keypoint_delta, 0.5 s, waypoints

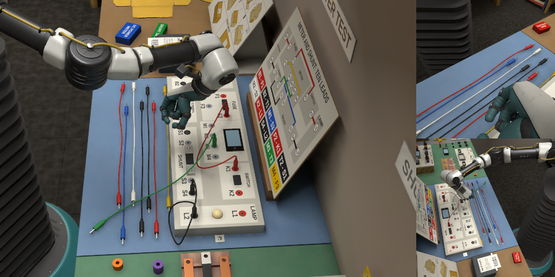R -64 997 1072, -25 85 -46, -61 24 76, 8, tips 18 30 107, 18 63 108, 7 44 74, -10 40 66, -22 39 59. Base. Camera 1131, 2 69 72, 100 -3 0

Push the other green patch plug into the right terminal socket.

R419562361454500526439478526t500500500i500500500m500500500r500500499l500500500 B500500500
